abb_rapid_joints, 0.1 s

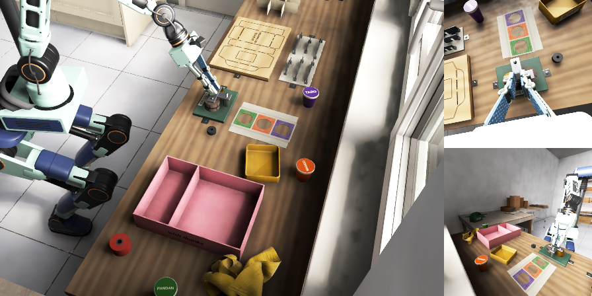R joints -2 11 3 113 -27 27 41, 591 -15 796, 54 -16 -83, -28 -96 0, 13. Torso joints 71. Base. Camera 672 -1063 1732, -3 65 -76, 100 6 2
MoveAbsJ [-1.7,10.9,2.6,112.7,-26.9,26.6,41.2], vmax, fine, tool0;
g_MoveTo 12.8;
Set_torso [71.4];
Set_base [0.0,0.0,0.0];

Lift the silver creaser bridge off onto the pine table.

MoveAbsJ [-1.3,10.5,2.9,112.1,-26.1,27.7,40.1], vmax, fine, tool0;
g_MoveTo 6.8;
Set_base [-0.1,0.1,0.0];
